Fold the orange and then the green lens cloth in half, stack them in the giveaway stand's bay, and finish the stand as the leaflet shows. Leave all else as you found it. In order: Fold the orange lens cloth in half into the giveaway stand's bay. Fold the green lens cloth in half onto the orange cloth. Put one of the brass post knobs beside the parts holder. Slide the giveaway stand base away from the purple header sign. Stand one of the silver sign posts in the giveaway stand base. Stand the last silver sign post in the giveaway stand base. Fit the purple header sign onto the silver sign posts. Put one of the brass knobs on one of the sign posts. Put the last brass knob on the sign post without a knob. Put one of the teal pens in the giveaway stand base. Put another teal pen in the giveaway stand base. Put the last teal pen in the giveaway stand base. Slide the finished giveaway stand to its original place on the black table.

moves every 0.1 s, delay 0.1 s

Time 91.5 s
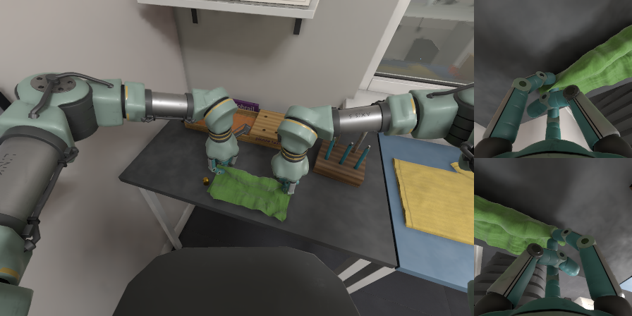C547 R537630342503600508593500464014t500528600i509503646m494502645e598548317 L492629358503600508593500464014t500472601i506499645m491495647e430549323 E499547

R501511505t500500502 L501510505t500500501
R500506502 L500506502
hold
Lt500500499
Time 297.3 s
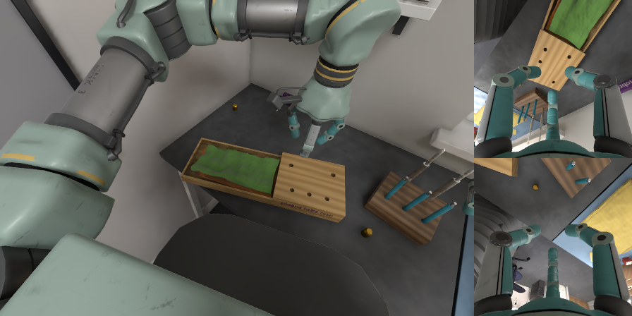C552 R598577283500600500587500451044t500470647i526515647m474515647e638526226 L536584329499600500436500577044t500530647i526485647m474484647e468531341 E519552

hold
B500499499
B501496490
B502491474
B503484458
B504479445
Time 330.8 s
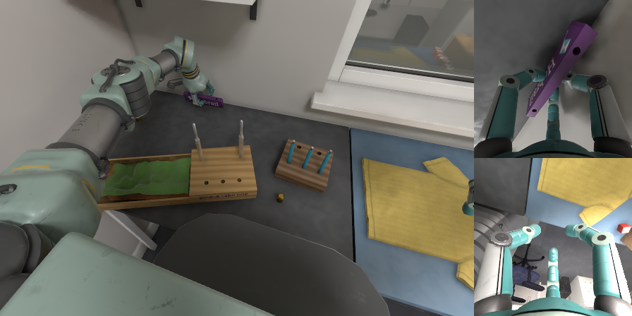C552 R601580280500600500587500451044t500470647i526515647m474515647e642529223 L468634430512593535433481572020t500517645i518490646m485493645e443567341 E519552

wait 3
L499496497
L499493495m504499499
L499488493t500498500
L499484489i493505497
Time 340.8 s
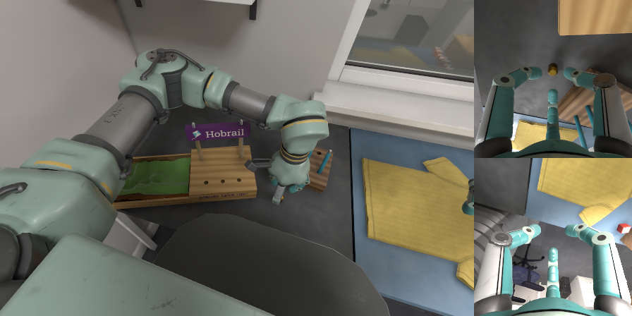C552 R601580280500600500587500451044t500470647i526515647m474515647e641529223 L532627319500600500445500584040t500528646i524486646m476486646e466560342 E519552

L499499499
hold
L499499499t500496500i497501500m503502500
L499503500i496502500m504502500
L500509500t500496500m504502500
L500519500i498501499m503502499
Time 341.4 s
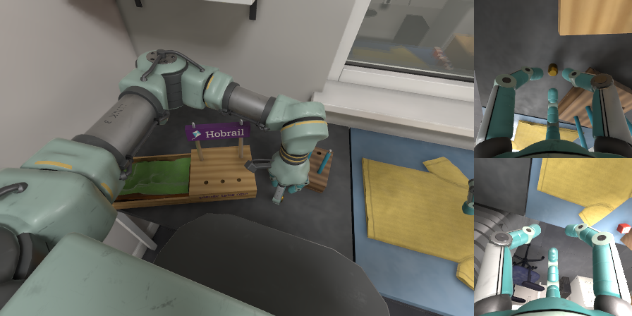C552 R601580280500600500587500451044t500470647i526515647m474515647e641529223 L532628319500600500445500584034t500525646i522487646m478487647e465560342 E519552

L500525500t500494498i493504497m508504497
L499524500t500498499i498501499m502501499
L499518500t500495498i494504498m506504498
L499510500t500503501i502499502m497498502
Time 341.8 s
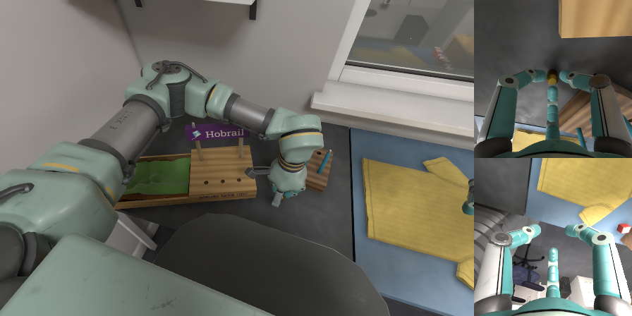C552 R601580280500600500587500451044t500470647i526515647m474515647e641529223 L532636319500600500445500584024t500521645i517490645m483490645e466565341 E519552

hold
L499501499t500503502
Li502499501
Lm499500500
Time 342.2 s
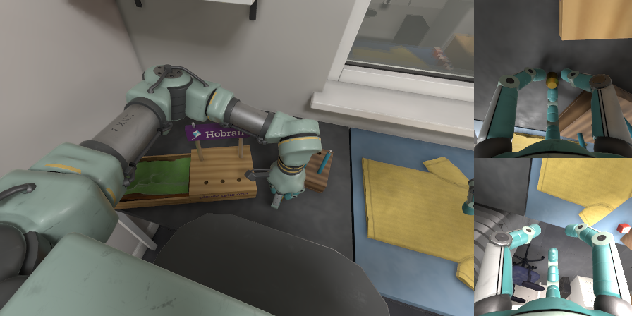C552 R601580280500600500587500451044t500470647i526515647m474515647e641529223 L532638319500600500445500584029t500523646i519489646m481489647e466567341 E519552

hold
Lt500495500i496502500m504503500
hold
Lt500494500i496502500
Lt500495500i496503500m505503500
Lt500495500i496502500
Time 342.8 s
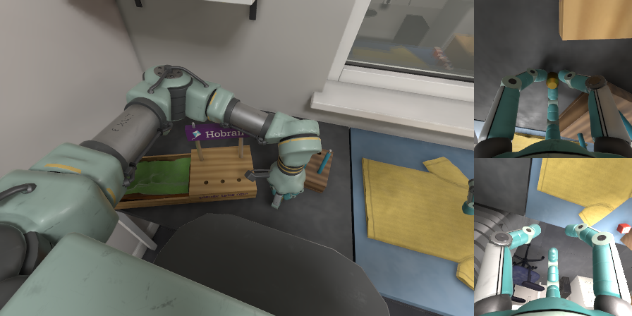C552 R601580280500600500587500451044t500470647i526515647m474515647e641529223 L532638319500600500445500584021t500518647i516491647m484491647e466567341 E519552

Lt500499499i499501499m501501499
Lt500495497i493504496m506504496
Lt500491495i488507493m512507493
Lt500488494i485508491m515508491
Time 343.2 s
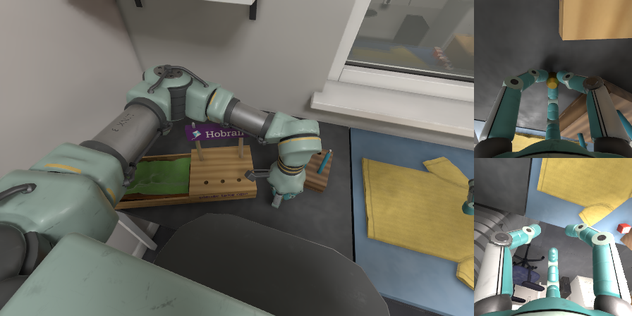C552 R601580280500600500587500451044t500470647i526515647m474515647e641529223 L532638319500600500445500584017t500516647i515492646m485492647e466567341 E519552

Li486508492m514508492
hold
hold
L499493499i487507493
L498486499
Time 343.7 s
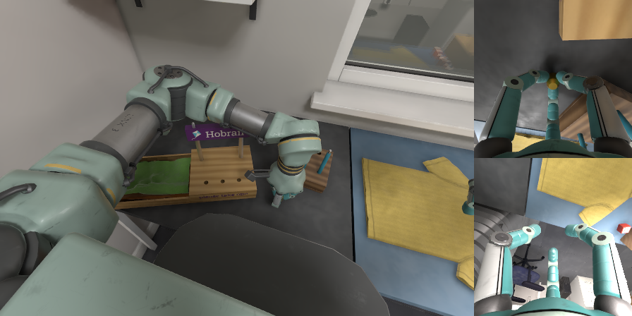C552 R601580280500600500587500451044t500470647i526515647m474515647e641529223 L532638319500600500445500584014t500514646i513492646m486493646e466567341 E519552

L498475500
L497465501
L495455505
L491448509
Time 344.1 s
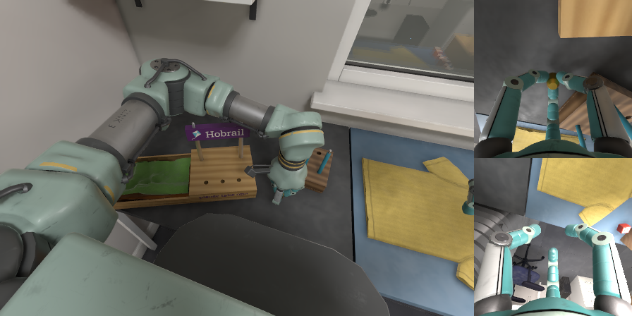C552 R601580280500600500587500451044t500470647i526515647m474515647e641529223 L532632319500600500445500584014t500514646i513492646m486493646e465563341 E519552

L485443516
L480439520500501500500
L477437524
L476436525
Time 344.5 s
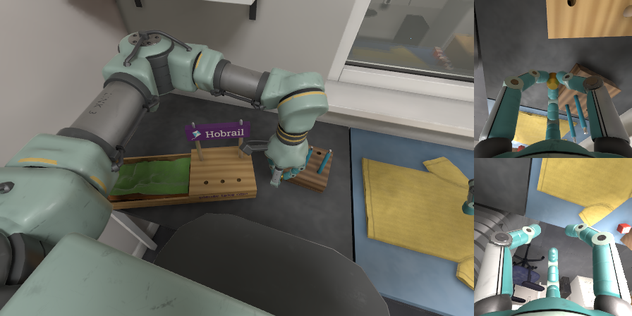C552 R601580280500600500587500451044t500470647i526515647m474515647e641529223 L528614324500600500445500584014t500514646i513492646m486493646e460551343 E519552

L474439527
L471443530
L466451534
L462458538
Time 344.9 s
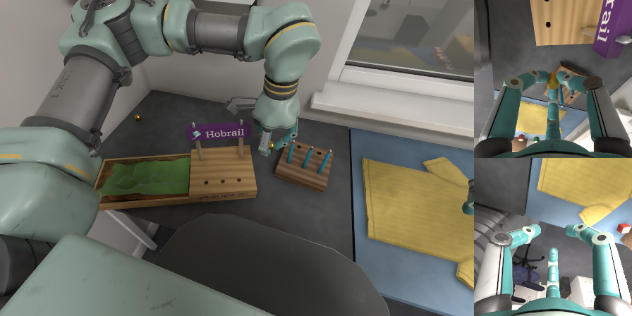C552 R601580280500600500587500451044t500470647i526515647m474515647e642529223 L520594333500600500446500584014t500514646i513492646m486493646e450537341 E519552

L461469538
L465477534i488508493
L474488524
L484495515
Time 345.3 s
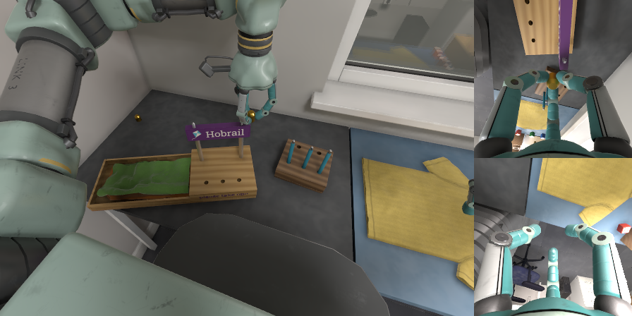C552 R601580280500600500587500451044t500470647i526515647m474515647e642529223 L508583345501600500446500584014t500514646i513492646m486493646e438529339 E519552

hold
hold
hold
hold
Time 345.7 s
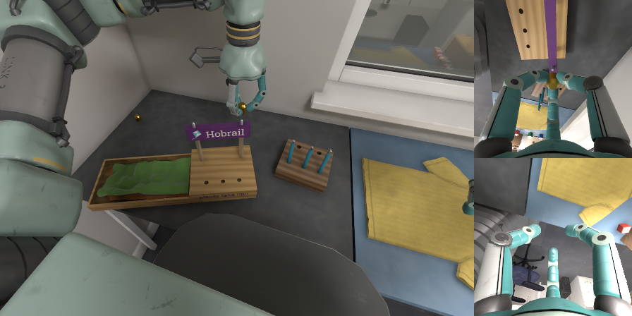C552 R601580280500600500587500451044t500470647i526515647m474515647e642529223 L505582349500600500446500584014t500514646i514493646m486493646e435528338 E519552

L498502499
L498506499
L498511499
L498514499
L499514499
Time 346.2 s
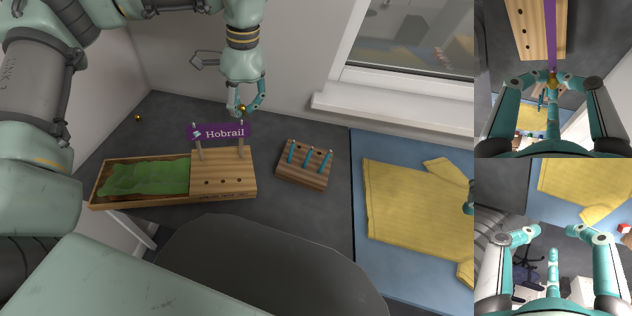C552 R601580280500600500587500451044t500470647i526515647m474515647e642529223 L504584349500600500446500584014t500514646i514493646m486493646e435530338 E519552

L499513499
L499512499
L499513499
L499513499
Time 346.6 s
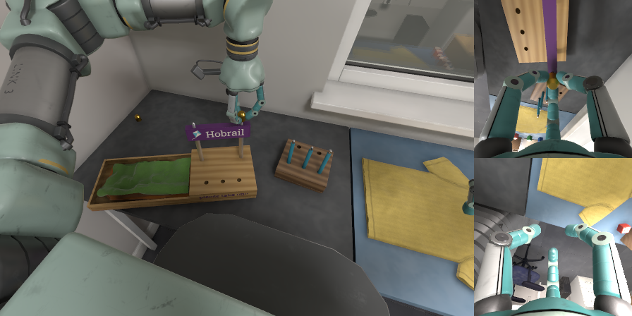C552 R601580280500600500587500451044t500470647i526515647m474515647e642529223 L504589349500600500446500584014t500514646i514493646m486493646e434533339 E519552

L499515499
L499515499
L499513500
L498512500
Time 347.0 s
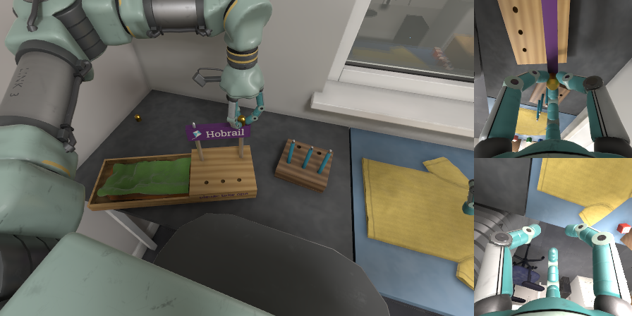C552 R601580280500600500587500451044t500470647i526515647m474515647e642529223 L505592349501600500446500584014t500514646i513493645m487493645e434535340 E519552

L498511500
hold
hold
L498508500t500495498i493504497m507504497
L498506499t500501500i499500500m500500501
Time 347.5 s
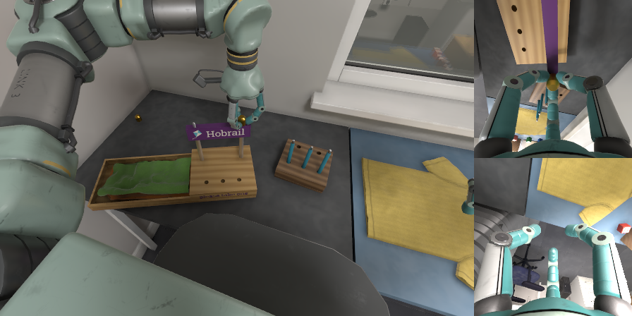C552 R601580280500600500587500451044t500470647i526515647m474515647e642529224 L505593350501600501446500584014t500514646i514493645m487493644e434536340 E519552

L498503499t500502500i501499500m499499501
L497499499t500502500i502498500m497499501
L497494499t500503499i502498499m495498501
L497488499t500509500i506495500m490495502
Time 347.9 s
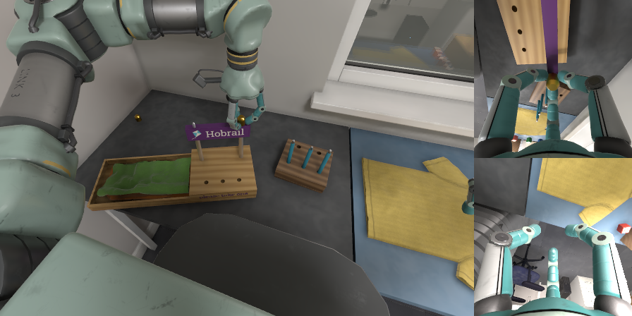C552 R601580280500600500587500451044t500470647i526515647m474515647e642529224 L505593350501600500446500584018t500517646i517492645m487492644e434535340 E519552

L493481502501498500500t500510500i508495501m487493502
L487476506502495499500t500508501m492495502
L474480515504489498500
L460489523506483496500
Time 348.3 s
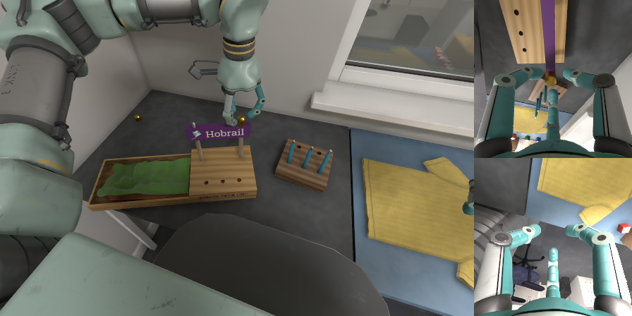C552 R601580280500600500587500451044t500470647i526515647m474515647e642529223 L502587350501600501443499582039t500527646i524487646m475486646e433532339 E519552

L448499530508478495500i501499500
L440506534510475494500
L437511536510473494500
L436514536510472494500
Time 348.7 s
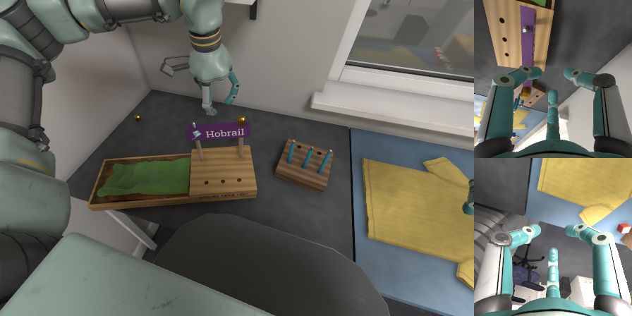C552 R601580280500600500587500451044t500470647i526515647m474515647e642529223 L486587361505599511425497566041t500528647i525486646m475486647e418534334 E519552

L437519534509471493500e452521477
L438523533508470491500
L438527531507469491500
L438528531506470491500
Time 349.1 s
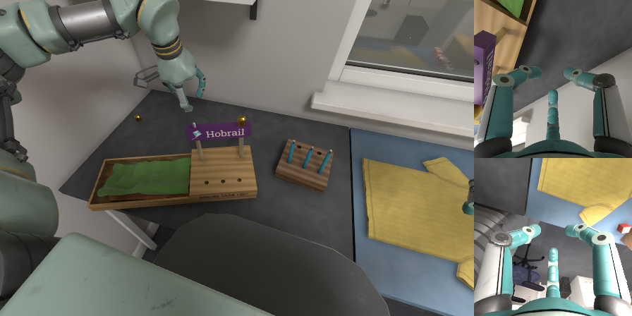C552 R601580280500600500587500451044t500470647i526515647m474515647e642529223 L466594373508597523407499537041t500528647i525486646m475486647e401541327 E519552

L438529530503471493500
L438529529499473496500
L438529529494475499500
L439529529491477501500
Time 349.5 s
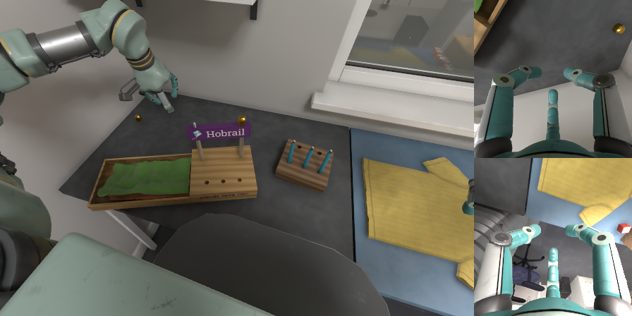C552 R601579280500600500587500451044t500470647i526515647m474515647e642529223 L446604383507596527400506506041t500528647i525486646m475486647e391549320 E519552

L439530528489478503500
L439530528488479503500
L440529528489480503500
L444529527490482503500
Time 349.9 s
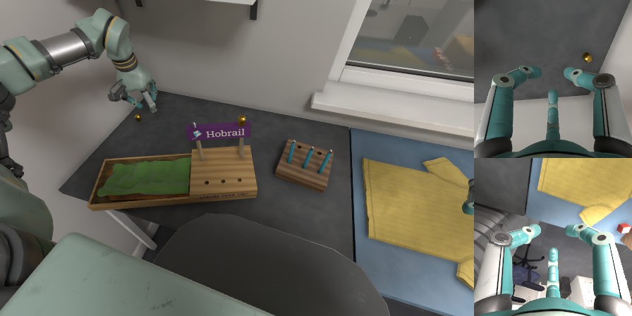C552 R601580280500600500587500451044t500470647i526515647m474515647e642529223 L425614393499599515402502480041t500528647i525486646m475486647e392552321 E519552

L452528526492486502500
L461527524495491502500
L472521520498495501500
L482515514
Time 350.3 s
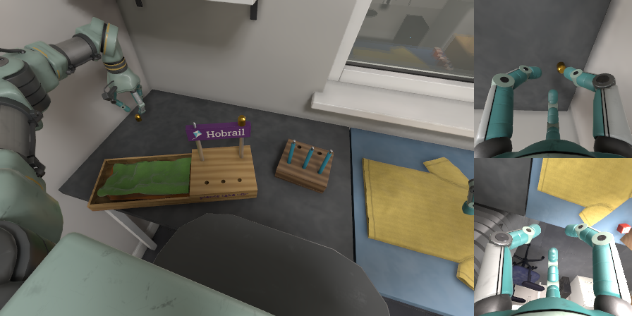C552 R601580280500600500587500451044t500470647i526515647m474515647e642529223 L410624402496600505406498466041t500528647i525486646m475486647e402556328 E519552

L491508507
hold
hold
hold
